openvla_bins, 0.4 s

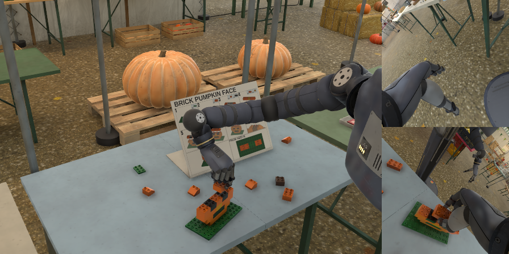R 98 179 1233, -1 88 47, 76 31 -57, 14, tips 15 27 124, 16 66 125, 6 45 62, -10 43 56, -22 42 51. L 384 536 871, 4 86 50, 98 -12 13, 96, tips 15 12 123, 21 -106 124, 4 -106 125, -13 -107 122, -28 -104 102. Base. Camera 1676, 2 -88 -48

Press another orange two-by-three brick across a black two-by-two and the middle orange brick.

127 128 128 127 127 127 0 128 128 128 128 128 128 128 128 128 128 128 128 128 128 128 128 128 128 128 128 128 255 128 128 128 128 128 128 128 128 128 128 128 128 128 128 128 128 128 128
